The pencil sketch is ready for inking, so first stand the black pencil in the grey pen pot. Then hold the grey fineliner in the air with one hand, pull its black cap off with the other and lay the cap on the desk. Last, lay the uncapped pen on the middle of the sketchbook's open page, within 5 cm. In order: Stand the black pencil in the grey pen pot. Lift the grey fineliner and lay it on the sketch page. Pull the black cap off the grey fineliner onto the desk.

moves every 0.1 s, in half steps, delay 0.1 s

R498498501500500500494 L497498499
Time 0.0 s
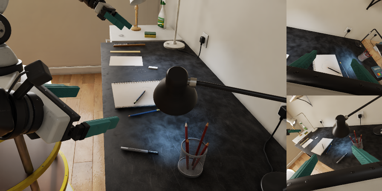C532 R476571351548544576577521440110e399479342 L483577519579550465474476406110e386479501

R500506513504506507500
R506518536510516518486
R508528557512522526500 L498500501
R510532569515528533478
R512536573516530534500
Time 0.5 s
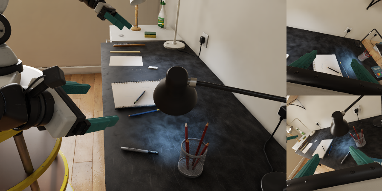C532 R478576360551545573565536433088e399478344 L483577519579550465474476406110e386479501

R512536573516530534492
R510536572517530536500
R510538572517530536492
R511538574516530537500
R511538574516530537492
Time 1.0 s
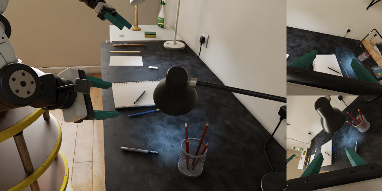C532 R482587381554552566525565428072e402476350 L483577519579550465474476406110e386479501

R510536572516532534500
R510536572516532534492
R510536572516530534500
R510538572516530534492
R508538573517530536500
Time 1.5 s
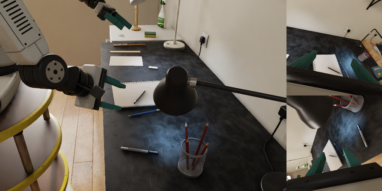C532 R485598402553560559480577440048e409477354 L483577520579550465474476406110e386479501

R509536575517530536492
R511536574515530535500
R509536575516530534500
R508536573516530534500
R510536572516532534500
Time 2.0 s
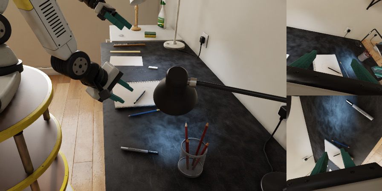C532 R488609423547569556439571464040e423483361 L483577520579550465474476406110e386479501

R511536574516532534500
R509536575517530536500
R508534573517530536500e550534541
R508534573516530534500e546532555
R509536575516530534500e544536556
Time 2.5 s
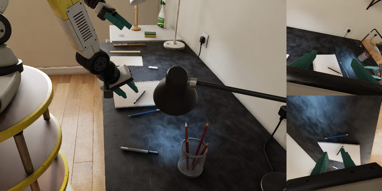C532 R491619444538575555412547497040e438491371 L483577520579550465474476406110e386479501

R509536575516530534500e546544543
R509534575518530533500e547550529
R508534573518532533500e548556522
R508532569515528533500e544556519
R507526560513524529500
